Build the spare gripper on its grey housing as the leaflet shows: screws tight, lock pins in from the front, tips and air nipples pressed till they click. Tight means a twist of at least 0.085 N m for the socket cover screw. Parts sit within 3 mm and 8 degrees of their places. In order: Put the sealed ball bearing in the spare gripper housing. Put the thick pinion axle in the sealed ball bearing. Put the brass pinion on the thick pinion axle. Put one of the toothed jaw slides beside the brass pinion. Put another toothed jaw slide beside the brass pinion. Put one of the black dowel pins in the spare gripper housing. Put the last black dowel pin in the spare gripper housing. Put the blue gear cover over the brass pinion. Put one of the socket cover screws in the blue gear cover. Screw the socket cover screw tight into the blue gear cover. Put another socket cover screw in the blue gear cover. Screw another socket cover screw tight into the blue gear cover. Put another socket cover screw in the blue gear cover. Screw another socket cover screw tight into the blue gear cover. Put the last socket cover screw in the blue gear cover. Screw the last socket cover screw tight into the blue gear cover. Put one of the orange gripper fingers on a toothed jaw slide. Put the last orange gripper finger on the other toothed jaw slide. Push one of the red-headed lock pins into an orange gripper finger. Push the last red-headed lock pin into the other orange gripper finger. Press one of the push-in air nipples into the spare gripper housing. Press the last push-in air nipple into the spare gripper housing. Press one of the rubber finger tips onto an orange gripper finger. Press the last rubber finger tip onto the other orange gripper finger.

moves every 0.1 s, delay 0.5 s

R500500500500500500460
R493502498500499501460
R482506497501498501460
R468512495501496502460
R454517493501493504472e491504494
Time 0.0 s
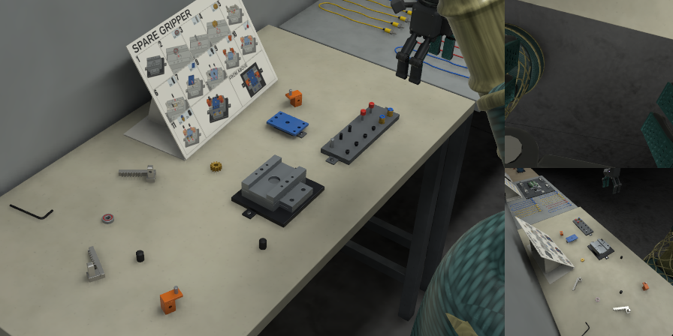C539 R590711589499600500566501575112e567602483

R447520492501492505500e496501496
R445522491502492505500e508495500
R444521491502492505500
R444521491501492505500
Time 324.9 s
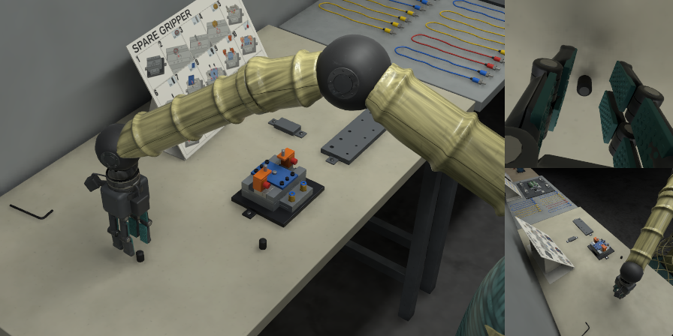C539 R443779536500600500562500579034e542662504

hold
hold
R501500500
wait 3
R500506500
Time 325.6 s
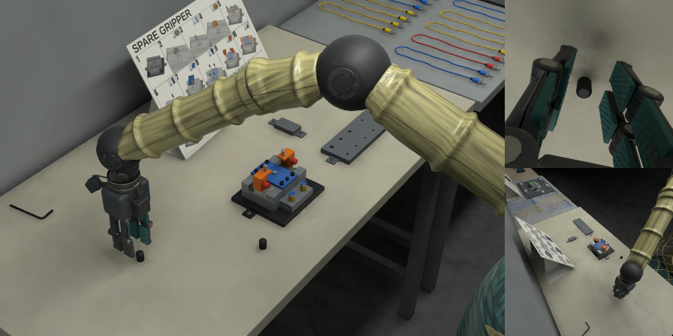C539 R443779536500600500562500579034e542662504

R500512500
R500514500e500510507
R500512500e502509509
R501507500
hold
R500500499
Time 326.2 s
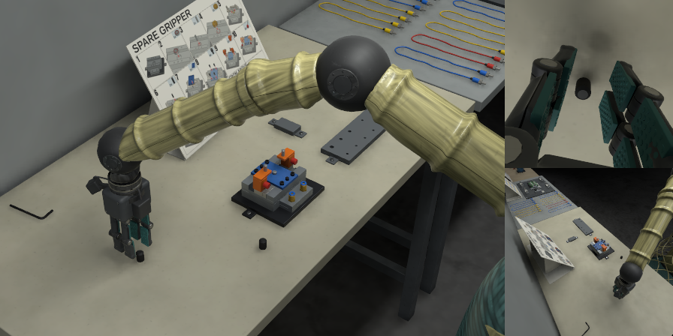C539 R443781536500600500562500579034e542663505

R500500500500500500466
hold
hold
hold
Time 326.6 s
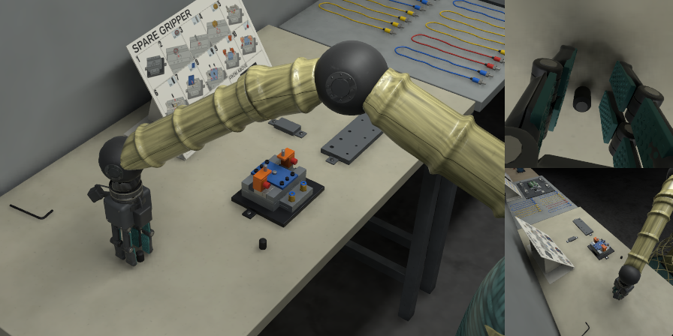C539 R443786536500600500562500579034e542666507

hold
hold
R500495500
R501489500
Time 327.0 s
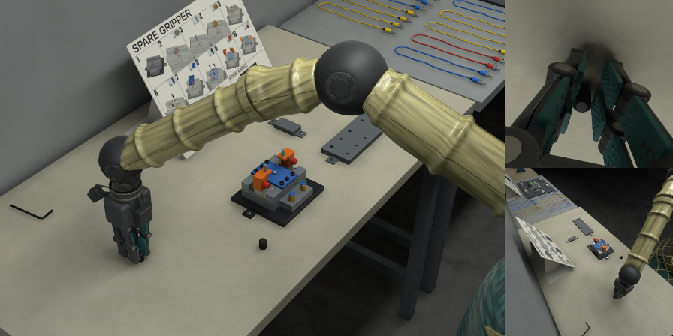C539 R443786536500600500562500579014e542666507

R505484503
R512482508
R525481518
R538482526
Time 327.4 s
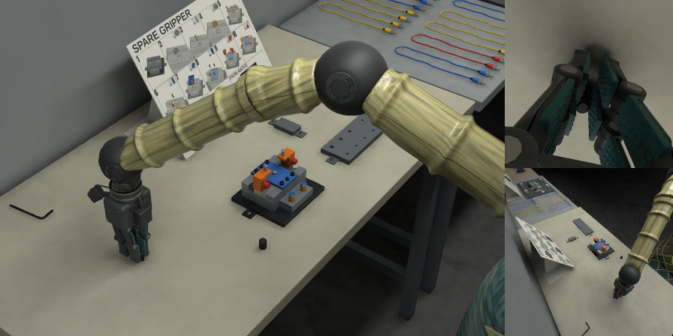C539 R443786536500600500562500579011e542666507

R545481531
R547481532
R546481532e536475521
R546482532e537478521
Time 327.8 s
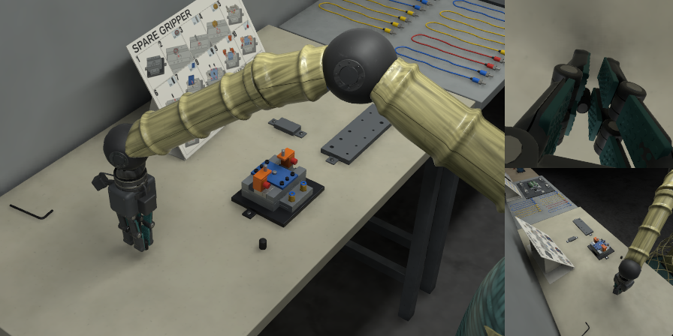C539 R447779539500600500562500579011e545661508

R547482532
R547481532
R546481532
R545482531
